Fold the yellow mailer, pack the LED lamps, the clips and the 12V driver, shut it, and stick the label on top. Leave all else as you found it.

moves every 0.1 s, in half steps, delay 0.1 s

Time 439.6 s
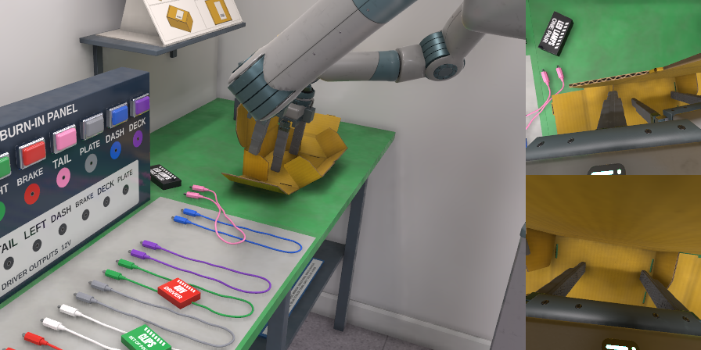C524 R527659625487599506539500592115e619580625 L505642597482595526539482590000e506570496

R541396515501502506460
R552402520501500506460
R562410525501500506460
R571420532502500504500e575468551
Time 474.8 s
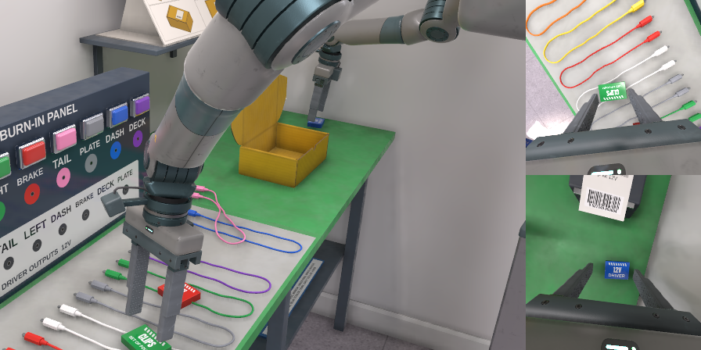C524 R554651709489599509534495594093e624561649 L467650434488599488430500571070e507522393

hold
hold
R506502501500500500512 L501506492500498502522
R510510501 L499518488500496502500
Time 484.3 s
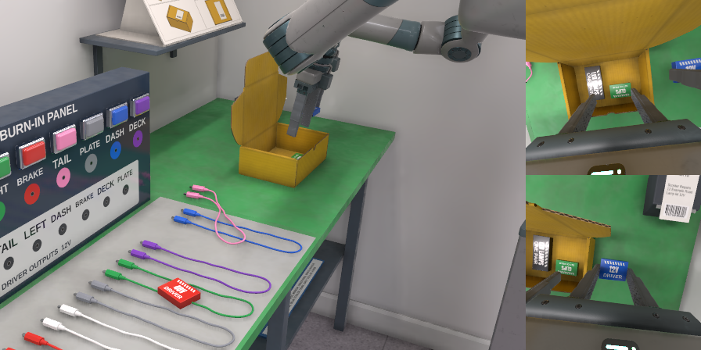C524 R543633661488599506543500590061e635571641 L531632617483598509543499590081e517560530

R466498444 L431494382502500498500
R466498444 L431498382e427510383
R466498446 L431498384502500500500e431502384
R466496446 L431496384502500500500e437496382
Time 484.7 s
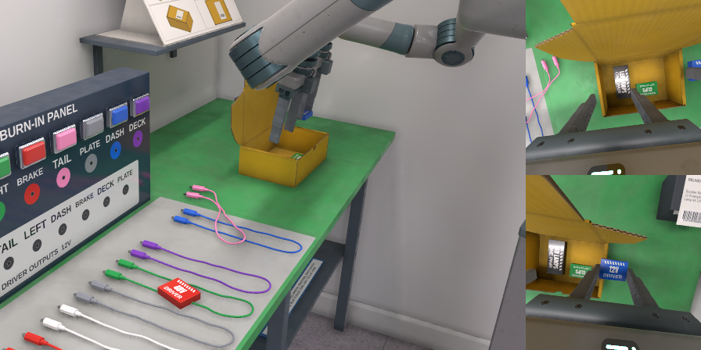C524 R537633651488599506543500590061e630574637 L518631597484598511543497590081e503562509

R466498446 L431496382502500500500e443494377
R466496444 L431496382502500500500e450488376
R466496444 L431496384504500500500e455484376
R466496446 L434496390e463480383
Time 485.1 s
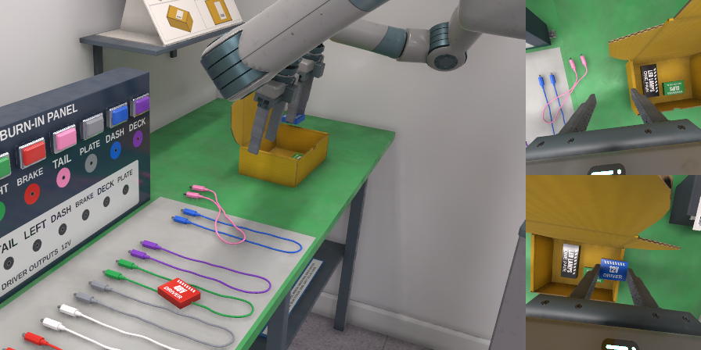C524 R532633643488599506543500590061e625576634 L508631578484598513543496590081e496561491

R466498446 L454498422e477484419
R467498450 L480498462
R478498465
hold
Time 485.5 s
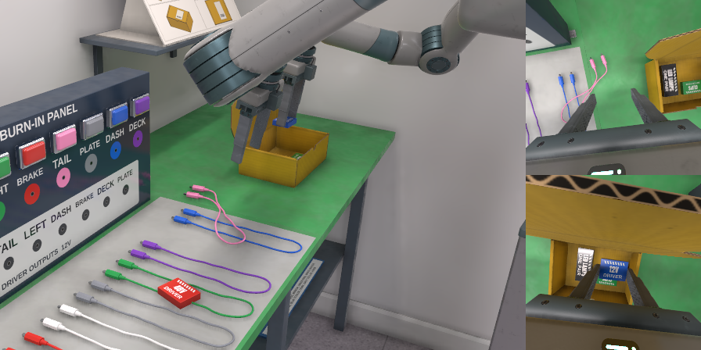C524 R525633633488599506543499590061e619577629 L500631566484598514543494590081e491558475

hold
hold
hold
hold
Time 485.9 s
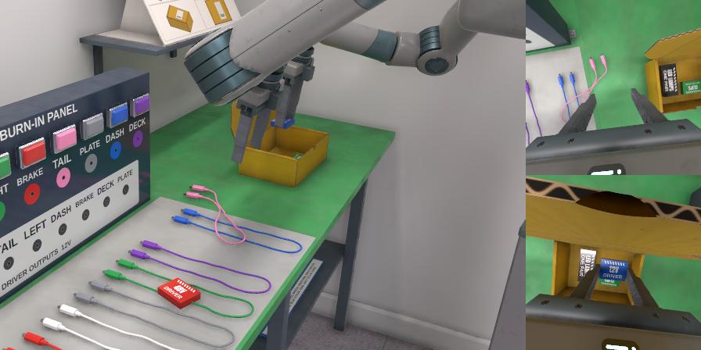C524 R525633633488599506543500590061e617577628 L500631566484598513543495590081e491558475

R502498498
hold
R502498496 L502498502
hold
hold
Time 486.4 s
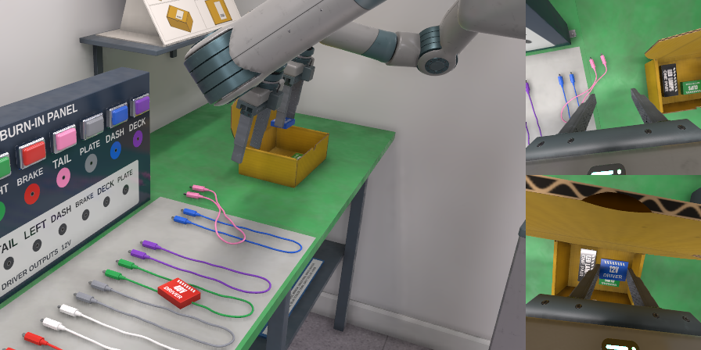C524 R525633632488599506543500590061e617578628 L500631566484598513543495590081e491558475

R502498498
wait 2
R502536500
R502574500
R504602500 L502500498
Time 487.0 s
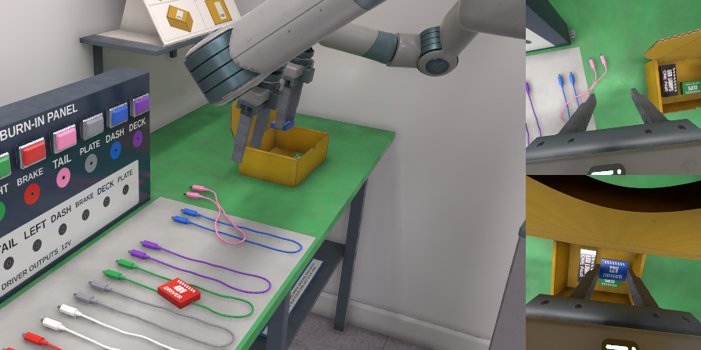C524 R525637632488599506543500590061e618578628 L500631567484598513543495590081e491558475

R502600502
R502584500
R502564498
R502536498
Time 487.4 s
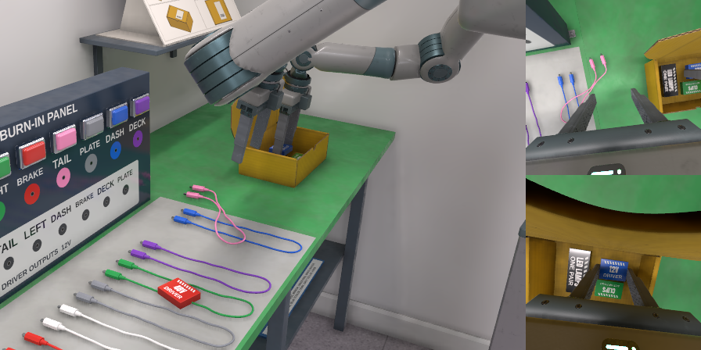C524 R525655633488599506543500590061e618582623 L500631567484598513543495590081e491558475

hold
hold
hold
R502472500500500502512 L500498500500500500460
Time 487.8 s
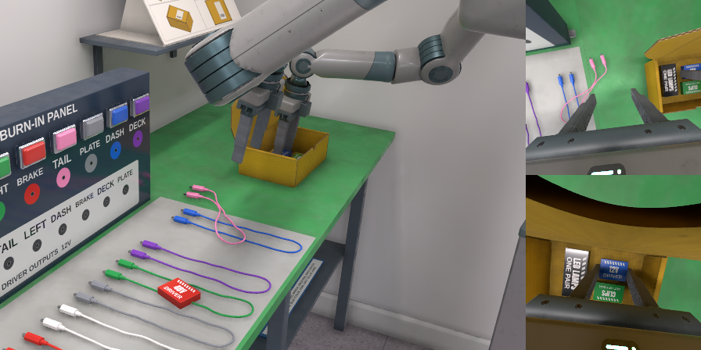C524 R525657633488599506543499590061e618582622 L500631566484598513543495590081e491558475

R502442500 L502498500500500500460
R500406500 L502496500500500500460
R502388498502502502500 L502498498500500500460
R500378496 L502498498
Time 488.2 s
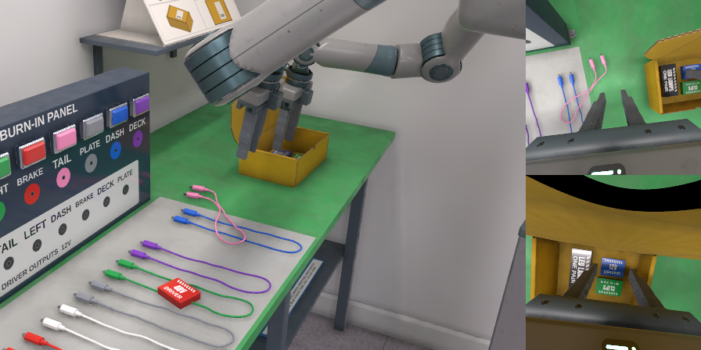C524 R525646633487599506543500590073e619581624 L500631567484598513543495590020e491558475

R499376492502500502500
R497376490500500502500
R497376488500500502500
R495376487500500502500
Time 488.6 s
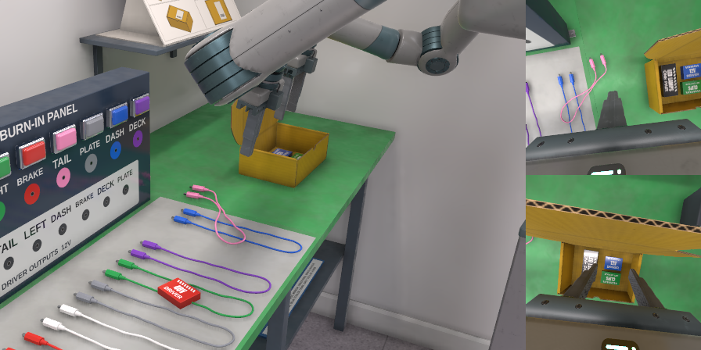C524 R524622631485599507543500590073e617577630 L500631567484598513543495590000e491558475

R496376485502500502500e466456538
R494376485502500504500e467434563
R493376487e467412581
R491380491502500502500e462398584
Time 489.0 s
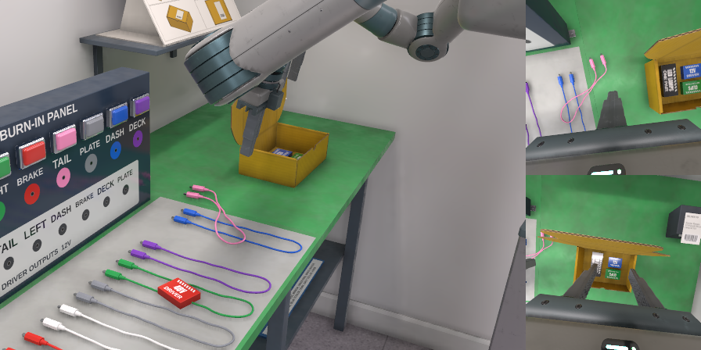C524 R523602629482598509543500590073e613571635 L500631567484598513543495590000e491558475

R478386496e457388578
R452418513e448384565
R428454528498500500500e445400542
R432496531e456442517
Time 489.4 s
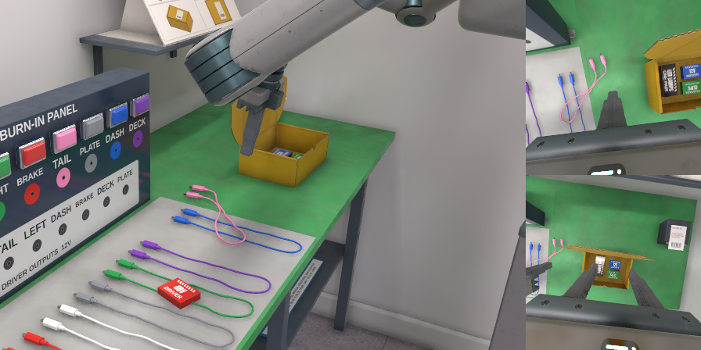C524 R517585630482598510543499590073e606552649 L500631567484598513543495590000e491558475

R453520521
R479526510
R494516501 L502496498
R509508495
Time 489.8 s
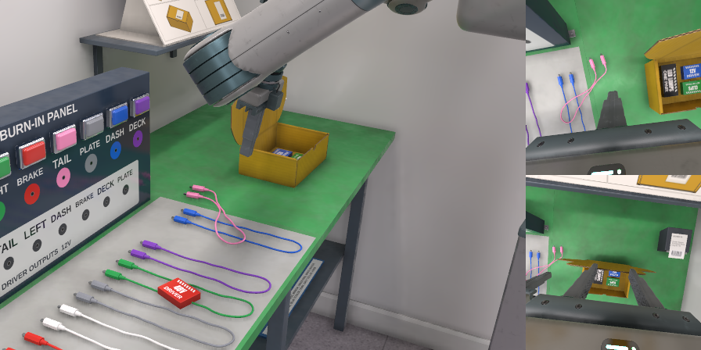C524 R509587634482598509543500590073e600545651 L500631567484598513543495590000e491559475

R519508490
R530512485
R536514482500500500500
R545518479
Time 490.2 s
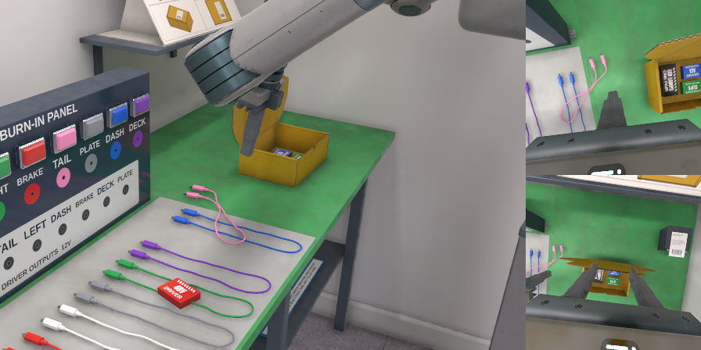C524 R513587632481598509543500590073e603546651 L500631566484598513543495590000e491558475

R549520477
R553524474
R553530474
R551536476
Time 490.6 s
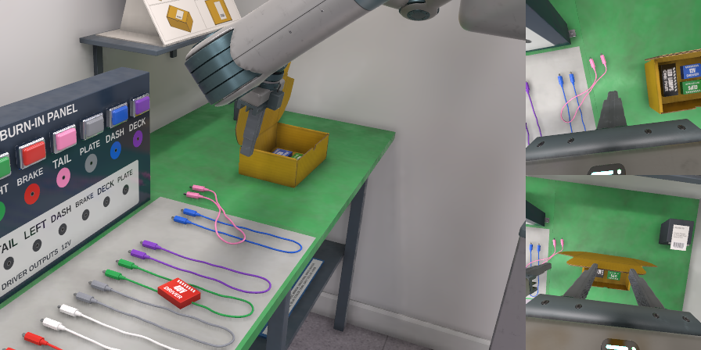C524 R520588628480598510543500590073e607548652 L501631566484598513543495590000e491559475

R547546477
R540556480
R536564482
R530566485
